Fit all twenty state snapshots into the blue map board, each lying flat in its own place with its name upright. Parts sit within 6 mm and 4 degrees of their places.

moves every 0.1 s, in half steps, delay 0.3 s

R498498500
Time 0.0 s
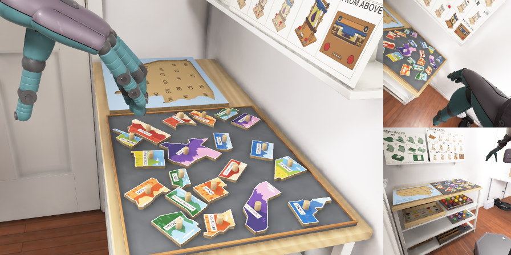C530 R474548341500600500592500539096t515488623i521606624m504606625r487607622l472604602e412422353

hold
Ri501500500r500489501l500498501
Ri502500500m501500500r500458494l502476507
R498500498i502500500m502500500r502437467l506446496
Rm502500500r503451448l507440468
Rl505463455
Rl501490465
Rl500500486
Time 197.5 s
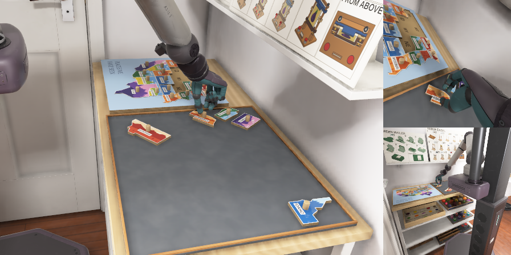C530 R517617483503600504566495575020t515529625i524565626m506564625r490541566l479539560e463498417

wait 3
R496510500t500505500i500494500m500495500
R496518500
R496524500t500505500i500493500m500495500
R498520500t500505500i500493500m500495500
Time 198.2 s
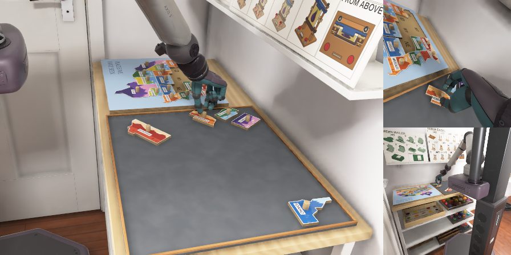C530 R517617483503600504566495575020t515529625i524564626m506564625r490541566l479539560e464498418

R498512498t500505500i500493500m500495500
Rt500505500i500494500m500494500
Rt500504498i499497498m500498498
Rt501508496i498496497m500497497r500500498l500500498
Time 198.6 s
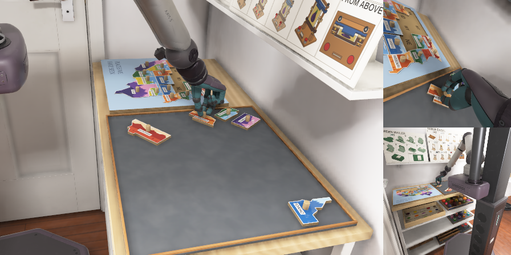C530 R517621483503600504566495575006t515535625i524556626m506557626r490541566l479539560e465500420

Rt501511496i498496497m500496497r500500497
Rl501500497
R498486500t501509497i499495498r500500497
R498474500r500500497l501501497
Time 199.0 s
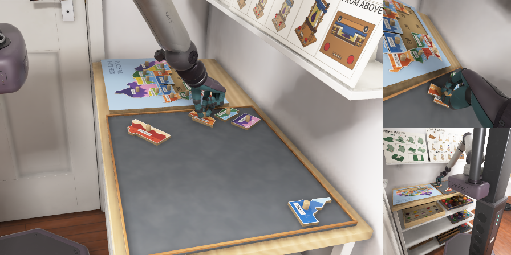C530 R517622483503600504566495575004t515536624i524554625m506556625r490541565l479539558e465500420

R498462504
R495462510500504500500r500500497l500500498
R487468525500510500500l500500498
R480478543500516500500r500501497l500500498
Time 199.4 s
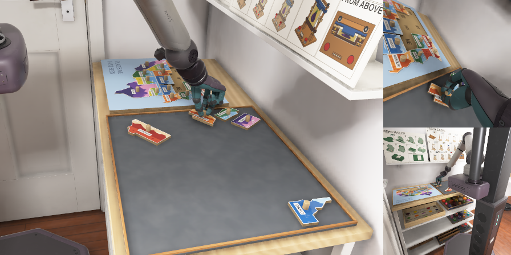C530 R517619484503600504566495575004t515537624i524554625m507556625r490541561l479540555e464498419

R473486565500526500500e473440676
R468492584500534500500e460452700
R463496600498540498500r499501499l500501499e442468713
R459498608498544498500e424484710
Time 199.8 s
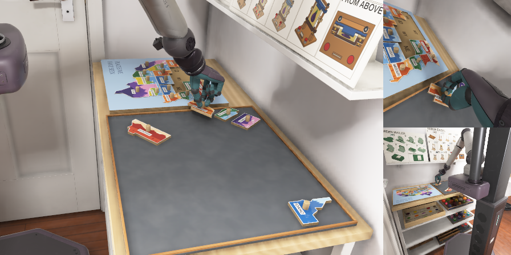C530 R515615487503600504570495571004t515537624i524554625m507556625r491541558l479540553e462491428

R459498608498544498500e406498703
R461496604498542498500r500501499l500501499e387510692
R463496596498538498500
R466498588500536498500
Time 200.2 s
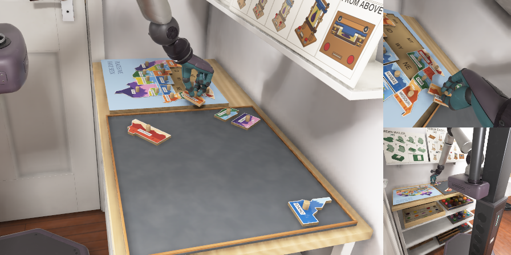C530 R510614503504600503584495554003t515537624i524554625m507556625r490542557l479541552e453485463

R470500576500532500500
R473500565500526500500
R477504555500522500500
R480510545500518498500
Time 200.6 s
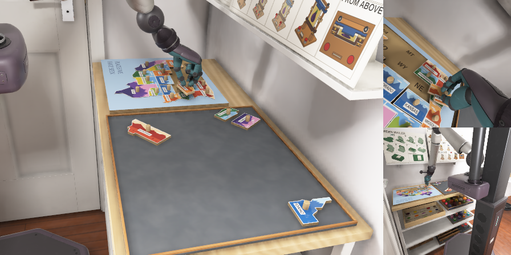C530 R503614522505600501595495530003t515537624i524554625m507556625r490543556l478542551e428489499

R486514533500514498500
R491514522
R495512510500506500500
R498508504
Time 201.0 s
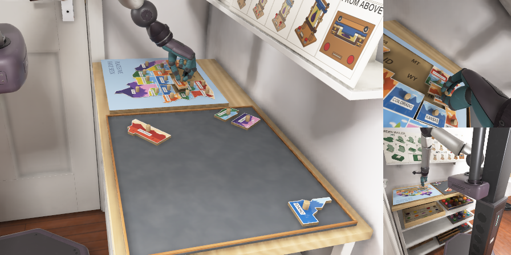C530 R499615532505600501598495517003t515537624i524554625m507556625r490543556l478542551e411500514

hold
hold
hold
hold
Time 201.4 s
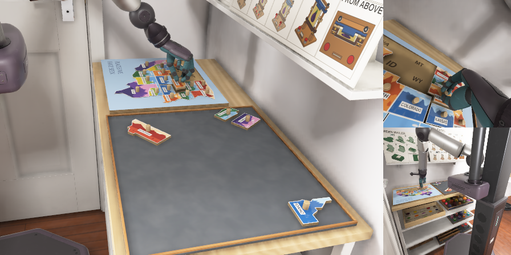C530 R498617535505600501599495514003t515537624i524554625m507556625r490543556l478542551e408504517

hold
R500498496
R500498494
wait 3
R500504498496500498500
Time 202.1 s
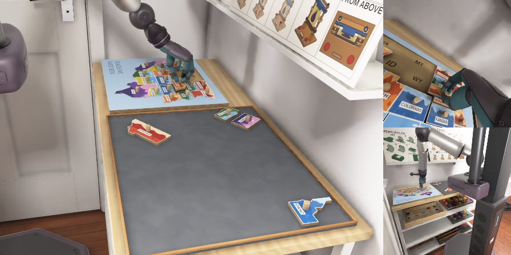C530 R498617534505600501599495513003t515537624i524554625m507556625r490543556l478542551e408504516

R500508498494502498500
R498512500
R498514500498500498500
R500512498
R500508496
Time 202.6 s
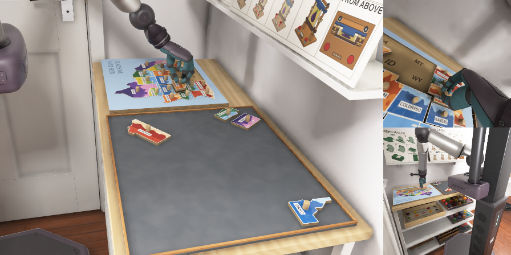C530 R498619534506600498599495513003t515537624i524554625m507556625r490543556l478542551e406507519

R500504496
R498504496
hold
R500500496
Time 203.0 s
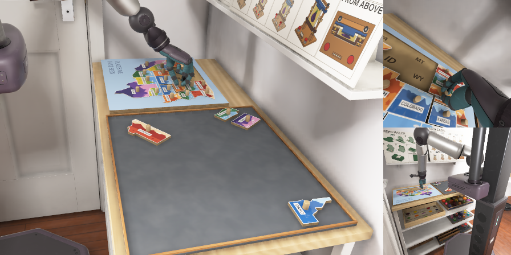C530 R498621534506600498599494513003t515537624i524554625m507556625r490543556l478542551e406508519

Rt502509498m499495498
hold
hold
Rt501507498i499496499m500496498
R500496498t500502499i500499499m500499499
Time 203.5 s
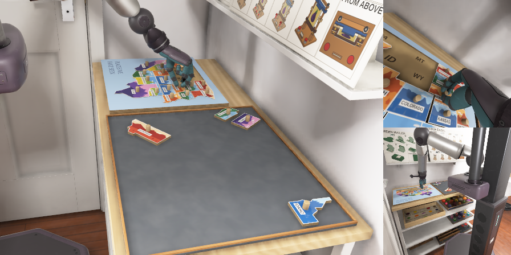C530 R498621534506600498599494513003t515537624i524554625m506556625r490543556l478542551e407509519

Rt500499500i500501500m500501500
R500494498t500497500i500503500m500503500
R498488498t500495500i500505500m500505500
R498480498t500492500i499509500m500508500r500500503l500500503
R502474496t500495500i499507500m500506500r500499504l500499503
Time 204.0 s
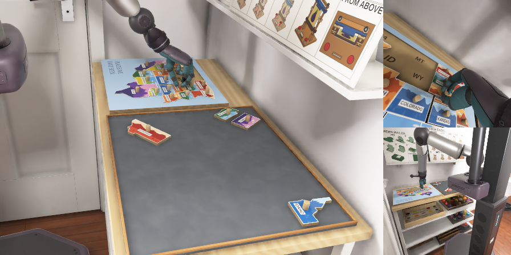C530 R498621534506600498599494513007t515535624i525556625m506558625r490543556l478542551e406508519

R505472490t500498500m500503500r500498507l501498506
R517478479500502500500l500499503
R528484467r500501503l500500503
R546492450r500500502l500500502
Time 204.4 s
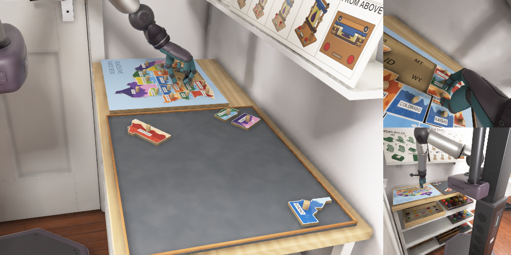C530 R499617534507600498599494513021t515529624i524564625m506565625r490541561l478540555e406506518

R559496435502502502500r500500502
R572498422r500499502
R578498414502504500500l501500501
R580496412502504500500
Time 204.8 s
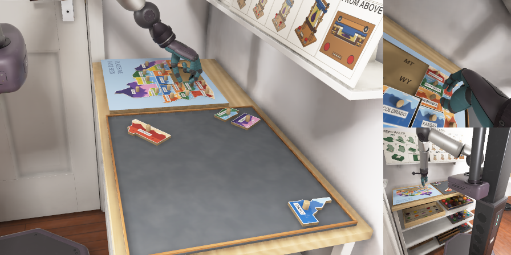C530 R506615526506600498599494512021t515529624i524565625m506565625r490541565l478540558e415501513

R580496412502504500500
R582496412l500499501
R582498412502504500500
R578498416
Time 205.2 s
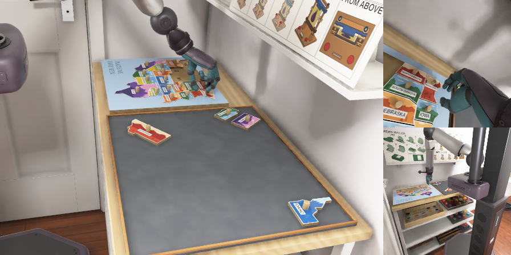C530 R520615512506600498599495510021t515529624i524565625m506565625r490540566l479540559e434497501

R572498422502504500500
R565498429
R557498435502502500500
R549500443502502500500
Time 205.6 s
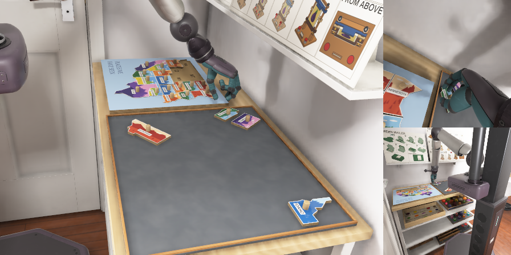C530 R534615497505600499600495508021t515529624i524565625m506565625r490540566l479539560e448496488

R544500452
R536504460
R528506467
R521506475
